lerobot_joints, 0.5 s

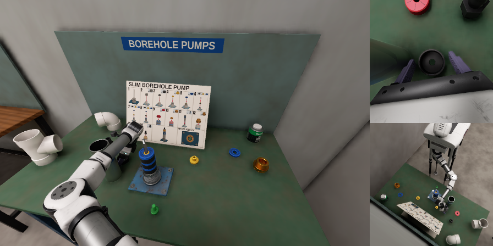R joints -68 82 95 76 125 93 -110, 748 405 27, -8 49 -87, 99 17 1, 83. Torso joints 686. Base. Head 5 36. Camera 257 8 646, 80 7 -59, 9 -100 0
{"j1.pos": -67.6, "j2.pos": 81.7, "j3.pos": 94.6, "j4.pos": 75.8, "j5.pos": 125.4, "j6.pos": 93.3, "j7.pos": -109.7, "grip.pos": 76, "t1.pos": 686.2, "forward.pos": 0.0, "left.pos": 0.0, "turn_left.pos": 0.0, "pan.pos": 5.1, "tilt.pos": 36.1}

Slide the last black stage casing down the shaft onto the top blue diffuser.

{"j1.pos": -67.6, "j2.pos": 81.7, "j3.pos": 94.6, "j4.pos": 75.9, "j5.pos": 125.4, "j6.pos": 93.4, "j7.pos": -109.7, "grip.pos": 49, "t1.pos": 686.2, "forward.pos": 0.0, "left.pos": 0.1, "turn_left.pos": 0.0, "pan.pos": 5.0, "tilt.pos": 36.1}
